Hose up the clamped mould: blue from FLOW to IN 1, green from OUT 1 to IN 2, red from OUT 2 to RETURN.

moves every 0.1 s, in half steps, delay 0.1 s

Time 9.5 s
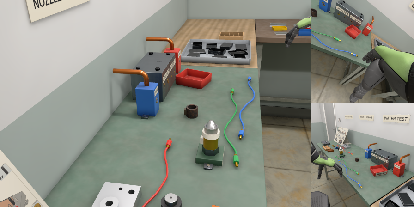C527 R644597553500600500412500548096t515488623i521606624m504606625r487607622e697493510

hold
Rm500498500
Ri498500500m500481499r500489501
Ri496500500m500456485r500458494
Ri495500500m502444462r502436467
Rm502458456r503448447
Ri498500500m502481468r502476456
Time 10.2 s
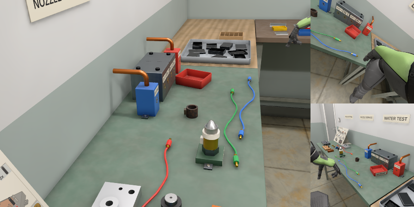C527 R644597554500600500412500548076t515488623i517605624m505553601r488551604e697493510

Rr501496478
Rm500498493r500499493
Rm500500495r500500495
B505500503
B516500511
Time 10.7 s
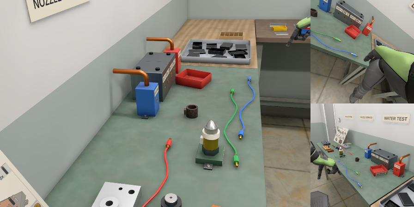C527 R644597554500600500412500548072t515488623i516605624m506543575r490540567e697493510

B532501522
R489502504 B545501532
B554502537
R487502502 B556502539
B553502536
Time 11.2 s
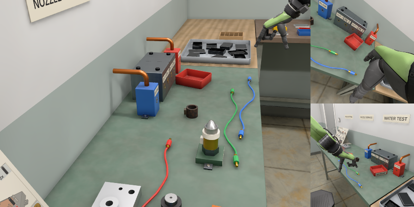C527 R608597561500600500408500539072t515488623i516605624m506544574r490540566e670493521

B544501529
B532501521
B516500511
R508498499
hold
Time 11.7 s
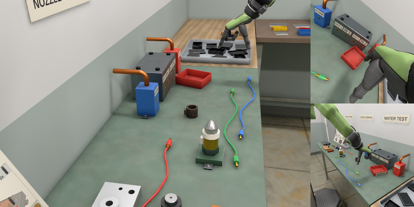C527 R577597565501600500405501531072t515488623i516605624m506544574r490540566e638493531

hold
hold
hold
hold
hold
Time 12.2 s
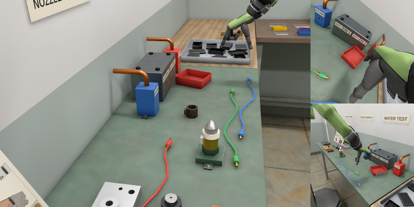C527 R579597564500600500405500531072t515488623i516605624m506544574r490540566e639493531

hold
hold
hold
R497506500e500506500
R498522499e500522500
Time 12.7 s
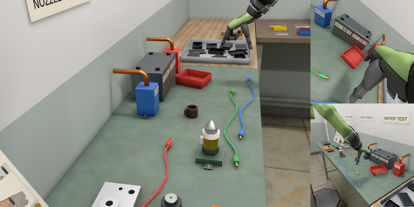C527 R579597564500600500405500531072t515488623i516605624m506544574r490540566e639493531

R500536500e500536500
R500542500e500542500
R499536502e500538500
R499522502e500524500
hold
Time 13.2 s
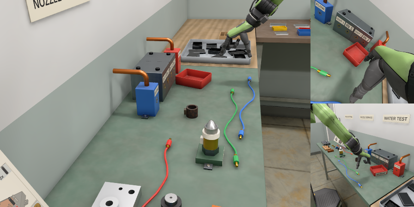C527 R579606565500600500405500531072t515488623i516605624m506544574r490540566e639501531

hold
hold
hold
hold
R500506500500510503500t500508501i499492501
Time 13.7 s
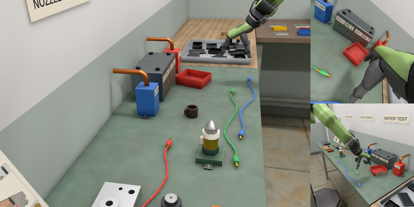C527 R579606565500600500405500531072t515488623i516605624m506544574r490540566e639502531

R503510500500520503500t500512501i499489501
R507512501500526506500t500512501i500488501
R506514502501532508500t500511498i500487492
R507516504501536508500t500511492i500487487
R507514504501536508500t500513483i501487483
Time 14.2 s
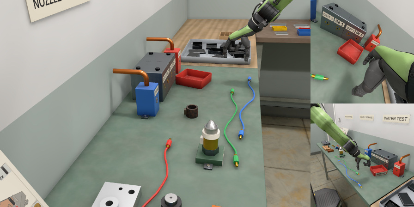C527 R580609565495600501414495552047t515504624i515587622m506544574r490540566e643507529

R509514502501536508500t500510485i501490489
R507514501501536508500t501511489i502490495
R507514501501536508500t501511496i501490499
R510514501501538508500t502510499i501495500
R510512501502538507500t501508500i501495500
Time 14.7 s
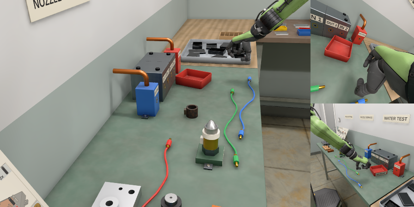C527 R582613566488599504437489577020t517522607i517570608m506544574r490540566e650516524

R509512502502536507500t500499499i501497499r500500499
R507510501501536508500t500507496i502488494m500500497r500500497
R508510499499536507500t500500499i500499500m501500500r501500500
R508510499499536507500t500501501m500500501r500500501
R507510501501538508500t500502500i500499501m500500501r500500501
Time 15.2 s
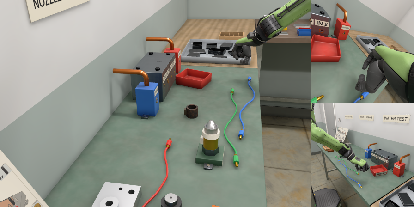C527 R584616567483598509468486594010t517528605i518562606m506544573r490540565e654525519

R509510502499538507500t501512496i502488495m500500497r500500498
R510508501500536506500t500500501i499501501m500500501r500501500
R508508499500536506500t500497502m500500501r500500501
R508508499499536507500
R508508499499536507500
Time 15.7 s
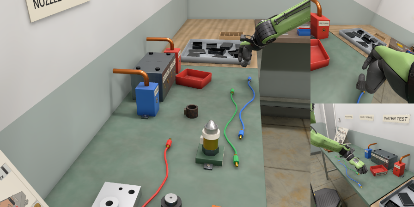C527 R586619567481597515503485599009t517530606i518564608m506544574r490540566e654536513

R508508499500538506500i500501500
R508508499500538506500
R507508498500536506500
R507508498499536504500
R508508496499538504500
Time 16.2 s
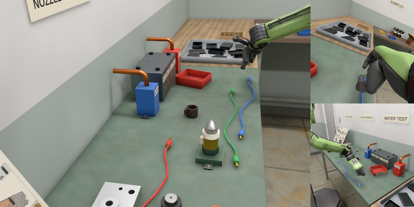C527 R589621567481596521537487592011t517528607i518566608m506544574r490540566e651545508

R508508496499538504500
R505510497499538504500
R505508497500536503500
R505508497500538503500
R505508497500538503500
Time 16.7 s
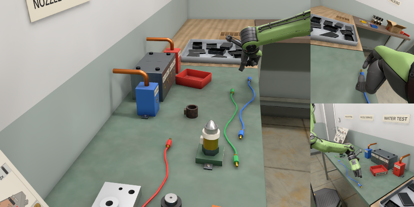C527 R591624566486596526567490574011t517528607i518566608m506544574r490540566e644554504

R505508497500538503500
R505508497502538501500
R505506497502536501500
R505506497502536501500
R504506495502538501500
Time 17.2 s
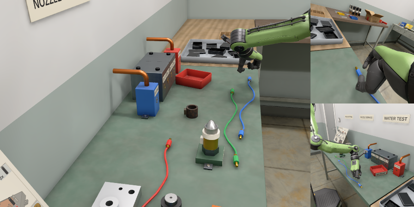C527 R592626566494595530588491546011t517528607i518566608m506544574r490540566e634559502

R503504497503538500500
R504502498503538500500
R504504495504538498500
R505504494506538500500
R505504494506536500500
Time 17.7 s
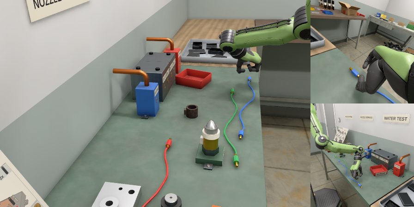C527 R594627565505594533599491512011t517528607i518566608m506544574r490540566e622562502

R504504493506536500500
R504508493506534500500
R504514493506532500500
R505524494506524502500
R507530498505514504500
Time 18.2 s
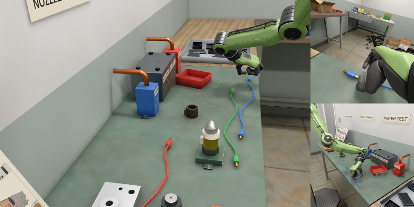C527 R595630563516592535597491480011t517528607i518566608m506544574r490540566e610561503

R506522500503506503500
hold
hold
hold
R502508510500496503500
R503516518502494507500
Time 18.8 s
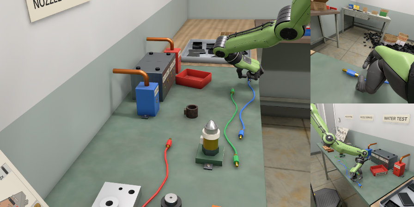C527 R596634563516592536597493475011t517528607i518566608m506544574r490540566e607561502

R504524517504494508500
R504528511504494508500
R503524505502494507500
R502518501502496504500
R500510500
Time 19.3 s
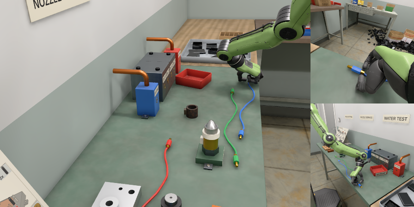C527 R597640567508592539598499481011t517528607i518566608m506544574r490540566e607561502

hold
hold
R500502500500500500500t500504500i500496500
Rt500505500i500495500
hold
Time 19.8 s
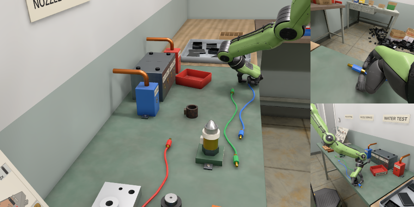C527 R597641567507592539598501481010t517529606i518565608m506544574r490540566e607562502

Ri501495500
Ri501495500
Rt500501500i501495500
Rt500502500i500495500
Rt500503500i500495500
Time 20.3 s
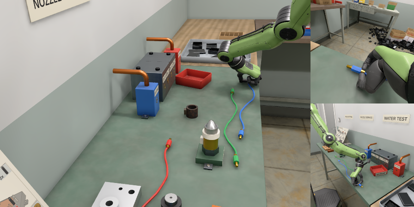C527 R597641567507592539598501481002t518534606i519557608m506543574r490540566e607562502

Rt500501499i500498499r500500499
Rt500506496i501494496m500500497r500500497
Rt501511494i502490493
Rt501511494m500500497r500500497
Rt501508497i502492497m500500497r500500497
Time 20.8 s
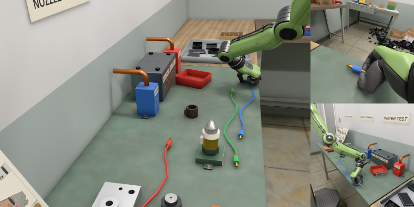C527 R597641567507592539598501481000t518535605i519555607m506544571r490540564e607562502

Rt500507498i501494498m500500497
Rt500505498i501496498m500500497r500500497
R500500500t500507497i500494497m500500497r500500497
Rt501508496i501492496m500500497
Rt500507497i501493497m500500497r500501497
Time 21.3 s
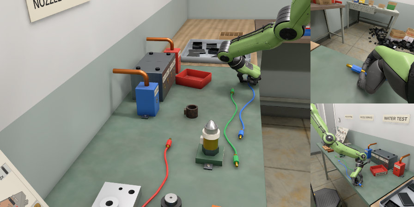C527 R597641567507592539598501481000t518535606i519555607m506544567r490540559e607562502

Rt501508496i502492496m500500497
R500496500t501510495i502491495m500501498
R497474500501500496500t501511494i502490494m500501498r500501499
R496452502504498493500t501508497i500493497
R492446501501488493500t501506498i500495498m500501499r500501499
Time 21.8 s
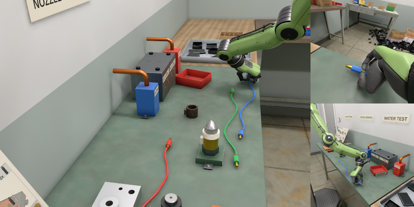C527 R596637567509591540598499481000t518536606i520555607m506545563r490542556e608562502

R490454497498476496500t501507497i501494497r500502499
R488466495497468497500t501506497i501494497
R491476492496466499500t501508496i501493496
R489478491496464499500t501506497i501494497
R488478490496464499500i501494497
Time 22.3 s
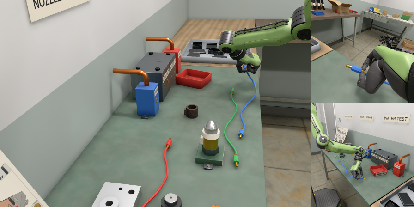C527 R593628566502592539600495506000t518535606i519555608m506545562r490544555e620562502

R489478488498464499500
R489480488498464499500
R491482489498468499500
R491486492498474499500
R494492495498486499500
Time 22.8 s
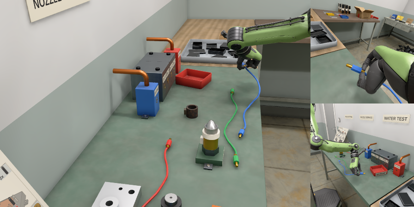C527 R590622563491593536593495537000t518535606i519555608m506545562r490544555e632560502

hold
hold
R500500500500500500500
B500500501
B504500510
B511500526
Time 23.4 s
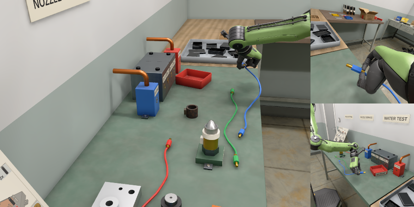C527 R589621562490593535591494541000t518535606i519555608m506545562r490544555e634559502

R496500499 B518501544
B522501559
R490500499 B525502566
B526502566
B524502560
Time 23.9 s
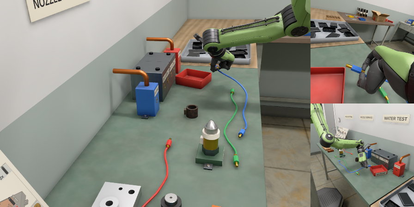C527 R560622559485593533585495553000t518535606i519555608m506545562r490544555e609559505

B519501548
B513501532
R504500501
R507500501
hold
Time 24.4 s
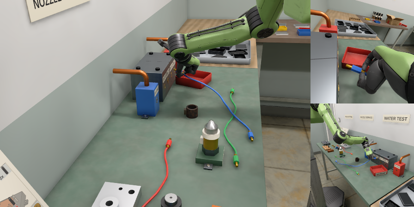C527 R523622548480593530574494567000t518535606i519555608m506545562r490544555e585559505

hold
hold
hold
hold
hold
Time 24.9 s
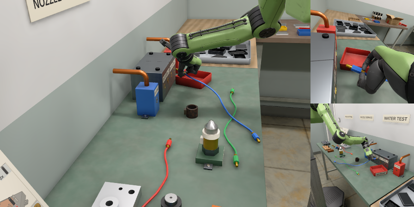C527 R525622549480593531574494567000t518535606i519555608m506545562r490544555e586559505

hold
hold
R500504497498490499500
R502508494497480497500
R506508492497472497500
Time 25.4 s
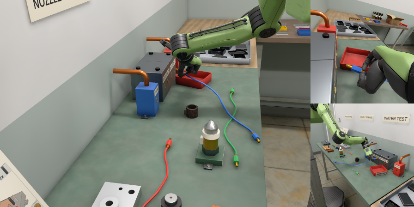C527 R525622549479593530572495569000t518535606i519555608m506545562r490544555e587559505

R506510490495466496500
R503512490495464496500
R501514490495464496500
R502514488495464496500
R503512490495468496500
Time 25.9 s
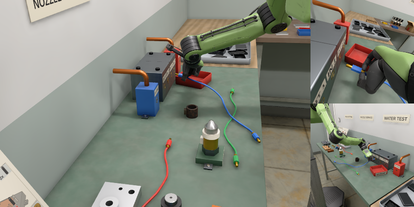C527 R526625546475595519548495588000t518535606i519555608m506545562r490544555e595556507

R485516496496476499500
R469518503495486503500
R473514504
hold
hold
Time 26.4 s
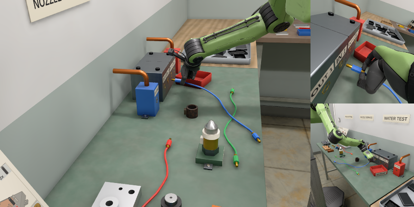C527 R522629545472595511531498595000t518535606i519555608m506545562r490544555e596556507

hold
hold
hold
R497500500501500493500
R493498502500498482500
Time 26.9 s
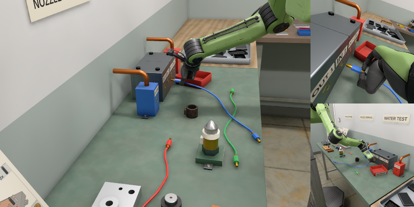C527 R522629545472595511531498595000t518535606i519555608m506545562r490544555e596556507

R490496502500498479500
R490496502
R492498501
R493500502
R492500504
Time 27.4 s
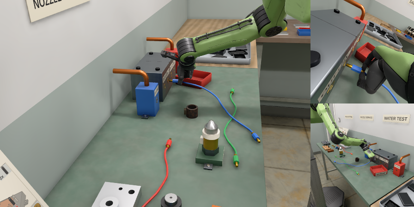C527 R520629545483598511530495595000t518535606i519555608m506545562r490544555e590559505

R490500502
R489500501500500500500
R489498501
R489498501499500502500
R486498501t501508497i501493496
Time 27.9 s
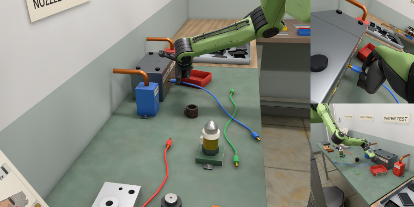C527 R518629546483598510530495595000t517535606i519555608m506545562r490544555e588559505

R485498503t501509496i501492495
R483496501t502510495i502491494
R484498500t502511495i502489494
Rt502512494i502488493
Rt502512494i500487492
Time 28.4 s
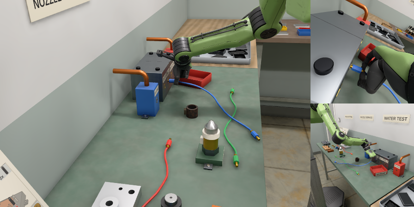C527 R516629546483598509531496595000t517536606i521555608m506545562r490544555e586560504

hold
R490496499
hold
hold
hold
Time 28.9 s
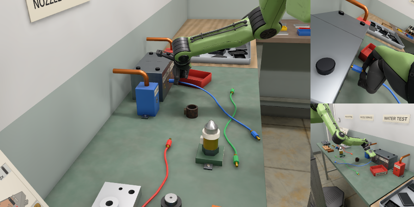C527 R516629546483598509530496595000t516537606i519555608m506545562r490544555e586560504

R484496500t503514493i503485491
R479494500t503516491i503484489
R474494499499500502500i504483489
R470494501
R466494500499498502500
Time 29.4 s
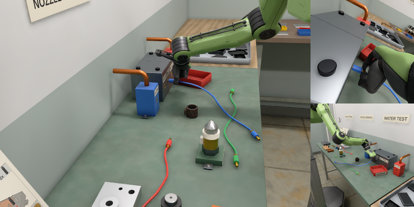C527 R516629546483598509531497595000t516537605i519556608m506545562r490544555e585560504

R463492500
R467492501
R472492502
R472492505
R474492506
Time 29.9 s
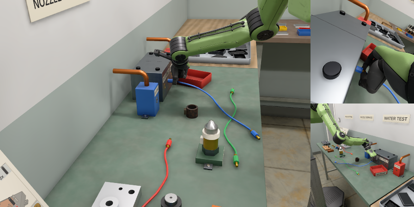C527 R514629546484598508532497595000t515538605i518556609m506545562r490544555e583561503

hold
R472492505
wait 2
R479494503
R487496502502496501500
R494498500
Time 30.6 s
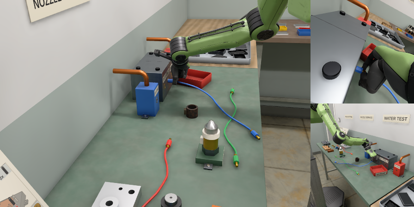C527 R514629547483598509531497595000t515538606i518556609m506545562r490544555e584561504

R500500500
R504500498
R506500500
R506500500500500500500
hold
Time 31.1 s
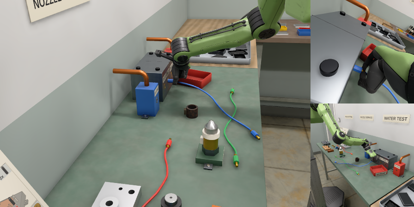C527 R515629547483598509530496595000t516538606i519555609m506545562r490544555e586560504

hold
hold
R503500500t503514492i504485490m500499501r500499501
R498500499t502505497i502495495m500499505r500498504
R498500499t501495500i500506498m500499508r500498506
Rt501491502i499510499m500499509r500496508
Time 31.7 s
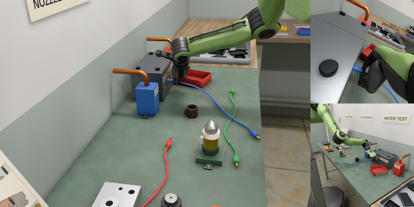C527 R515629547483598509530496595000t517537606i519555609m506544564r490543557e585560504

Rt500490503i498511500m500500506r500498507
R500494500t500493501i498507501m500500504
R511474496506500500500t500498499i500502500r500501502
R526456488508498496500t500501499i500499500
R536462467505488494500
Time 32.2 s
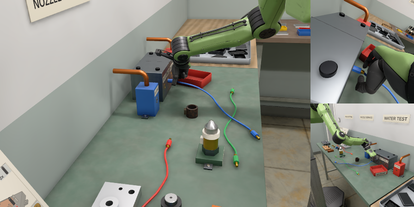C527 R516627546483598511530495595013t517527607i517567608m506544574r490540566e587559505

R537480447501478493500
R534494435495470490500
R531500432493468489500
R529502438492470491500
R526504448492476494500
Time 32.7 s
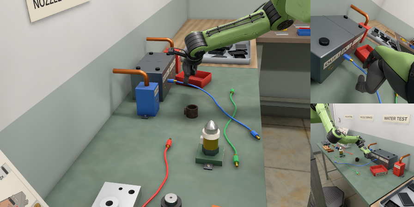C527 R524621535487599509513493599012t517528607i517566608m506544574r490540566e600554508

R513504469495486496500
R503502487
hold
hold
hold
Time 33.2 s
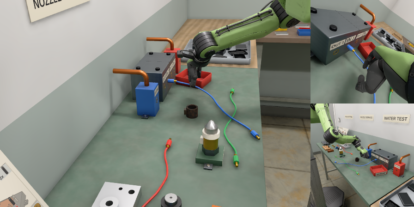C527 R529622526490599503498496600012t517528607i517566608m506544574r490540566e605553508

B496500507
B488500519
B479499536
R503498500500498500500 B471498552
R501498498 B464497565
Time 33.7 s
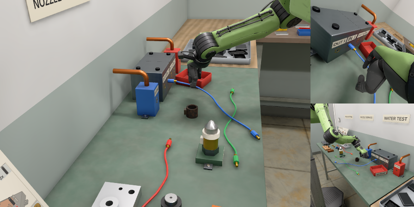C527 R529622523491600503495497600012t517528607i517566608m506544574r490540566e606553508

B458497573
R498498499 B454496580
B452495584
B451495584
B452495579
